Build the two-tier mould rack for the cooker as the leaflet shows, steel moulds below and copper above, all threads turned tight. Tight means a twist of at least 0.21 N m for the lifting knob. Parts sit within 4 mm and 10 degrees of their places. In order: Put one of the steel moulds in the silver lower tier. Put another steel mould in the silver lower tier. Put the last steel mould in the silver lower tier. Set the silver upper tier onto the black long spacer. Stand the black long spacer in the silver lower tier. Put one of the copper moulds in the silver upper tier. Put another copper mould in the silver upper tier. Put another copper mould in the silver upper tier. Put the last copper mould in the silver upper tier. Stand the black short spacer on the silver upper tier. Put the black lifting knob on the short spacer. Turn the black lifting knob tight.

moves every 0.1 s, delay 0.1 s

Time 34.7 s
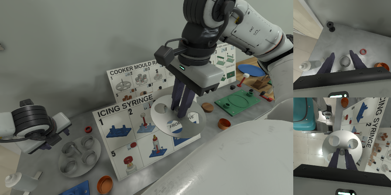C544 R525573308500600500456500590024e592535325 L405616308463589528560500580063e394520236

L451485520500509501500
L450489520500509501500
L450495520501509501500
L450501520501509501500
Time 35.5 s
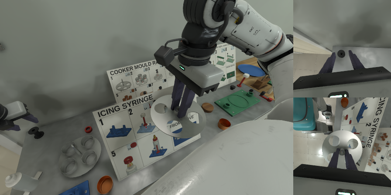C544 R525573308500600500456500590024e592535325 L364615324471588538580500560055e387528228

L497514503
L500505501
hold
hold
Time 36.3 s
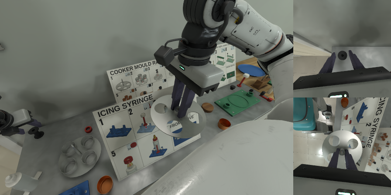C544 R525573308500600500456500590024e592535325 L362626325472588539582500558055e388535231

L501511500
hold
hold
L499500500500500500476
hold
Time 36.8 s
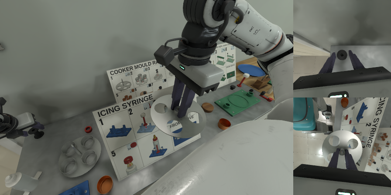C544 R525572308500600500456500590024e592535325 L362630326472588539582500558055e389538232

L500500500
hold
hold
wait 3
L502487499
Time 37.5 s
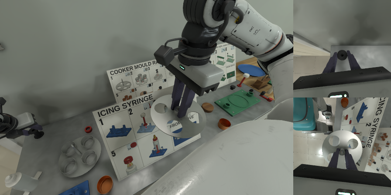C544 R525572308500600500456500590024e592535325 L362630326472588539582500558040e389538232

L506474497
L516465493500501500500
L526463490500502500500
L533465487500503500500
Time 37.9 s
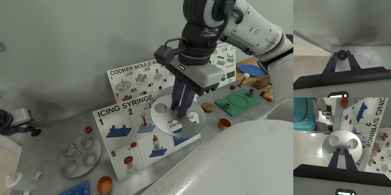C544 R525572308500600500456500590024e592535325 L365621324472587540582500557040e387531229

L538469485
L541472484499502499500e500474489
L542474484499503499500e501476490
L543477483499503499500e502479492
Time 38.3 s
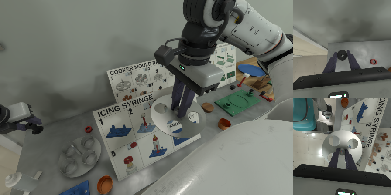C544 R525572308500600500456500590024e592535325 L381606318473587541584500554040e386520222

L544478483499503500500
L545480483499502500500
L546482483499502499500
L547486483500503499500
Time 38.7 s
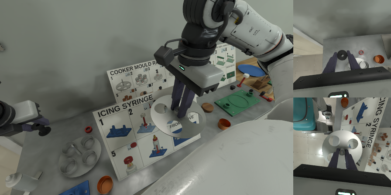C544 R525573308500600500456500590024e592535325 L400597311475587542586501551040e387511219

L547492482500503500500e509486506
L546502483499503500500e511490513
L542512484e510497517
L528519489500502499500e506505515
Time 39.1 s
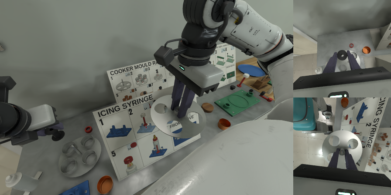C544 R525573308500600500456500590024e592535325 L420593304476587543588501547040e390506222

L514520495
L505513498
hold
L500500500
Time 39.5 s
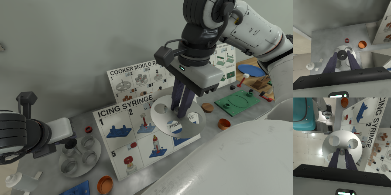C544 R525573308500600500456500590024e592535325 L428600300478587543589500546040e392509227

hold
L499501500
L499506500
L498511500
L499514500
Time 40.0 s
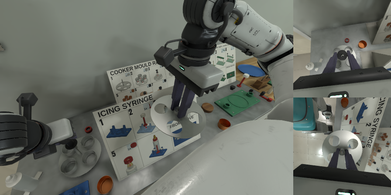C544 R525573308500600500456500590024e592535325 L428602300478587543589500546040e392509227

L500517500
L500522500
L500527500e501515509
L499532500e502518511
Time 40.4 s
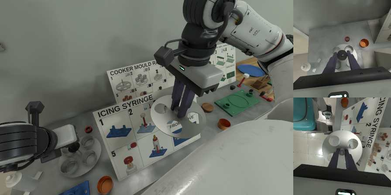C544 R525573308500600500456500590024e592535325 L427609301478587543589500546040e391514229

L500533500e502520511
L500528500
L500520500500500500511
L500510500
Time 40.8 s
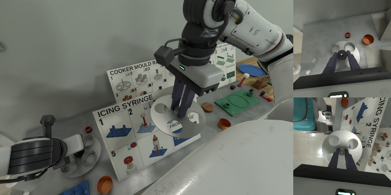C544 R525573308500600500456500590024e592535325 L427622301478587543589500546040e392522234

hold
hold
hold
hold
R490500493e490492505 L500487500
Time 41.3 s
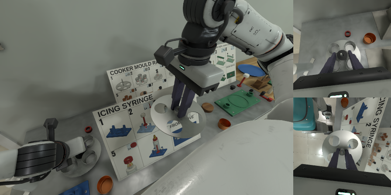C544 R525572308500600500456500590024e592535325 L427625301478587543589500546051e392524234

R479501484e476488512 L499472500500501500500
R468503476e461484517 L498461500499503500500
R462504472e452482517 L494457501499506500500
R459505471 L486461503498511499500
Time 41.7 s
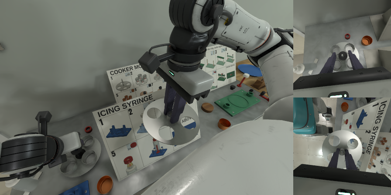C544 R516573302500600500456500590024e582530330 L427615301479587543590500544051e391517231

R458506470 L477469504497516499516
R458507471 L469479504497518499500
R458508471 L463488503497518499500
R458510472 L460494503498518500500
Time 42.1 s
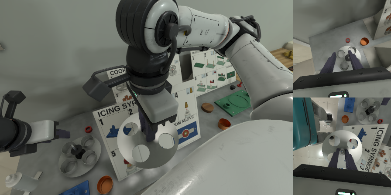C544 R499576289501600501456500590024e556526335 L418601302489589544597500524053e386509216

R457511473500501501500 L459497502498518500500
R457513475e449500489 L459499501497518500500
R457516476e454501487 L459499501497518501500
R458518478 L460500501497518501500
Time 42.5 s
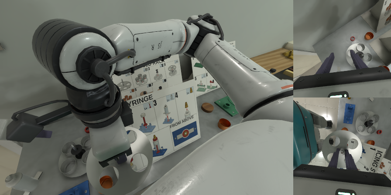C544 R480581278501600501457500590024e531525332 L400599303501591542600500498067e381514206

R458520480 L462501500497517501500
R457523484 L469501500498514501500
R457525489 L478501500499510501500
R458527495 L489500500500506501500
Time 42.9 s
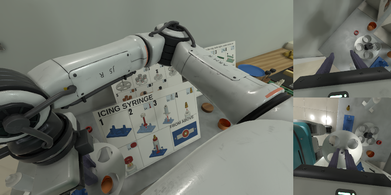C544 R462591269501600501457500590024e512528324 L384599303510593537597499474067e380521205

R461528500499501501500
R469523504
R479516506
R489508505
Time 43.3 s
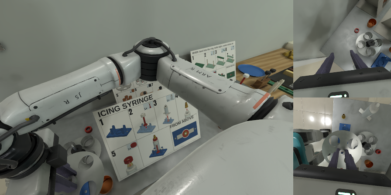C544 R446602268501600500458501591024e502534317 L381599303512593536595500469067e379522205

hold
hold
hold
R494500512
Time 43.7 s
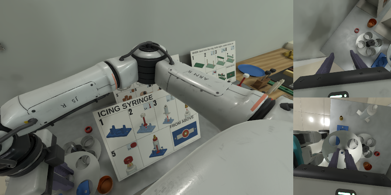C544 R443604269500600500458500591024e502535317 L381599303512593536595500469067e379522205

R488500525
R482502536
R478503542
R477505544500499501500
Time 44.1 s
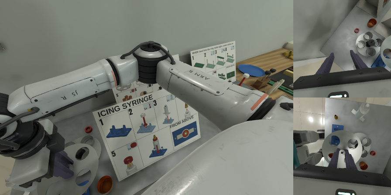C544 R439604278500600500458501591024e503536317 L381599303511593536595500469067e379522205

R478506542501499501500
R482506535
R487505524
R494507512
